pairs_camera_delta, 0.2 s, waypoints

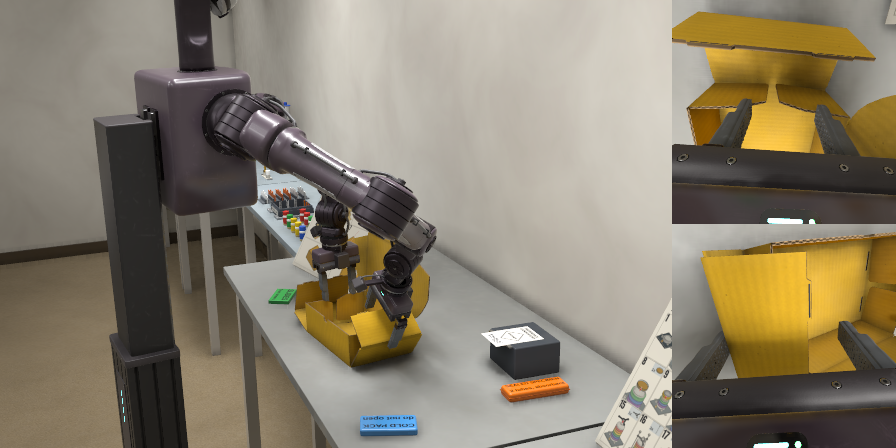R 103 224 1869, -18 73 66, -40 -67 63, 110. L 7 173 2087, 8 95 29, 89 -20 41, 65. Base. Camera 813, -4 -96 -27

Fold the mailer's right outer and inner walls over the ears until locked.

R: position x=-6 y=-15 z=+9 rotation rx=+4.1 ry=-0.8 rz=+2.2 grip=-1 | L: position x=-2 y=+7 z=+2 rotation rx=-0.2 ry=-0.1 rz=+0.5 grip=+1 | base forward=+0 left=+0 turn_left=+0.0
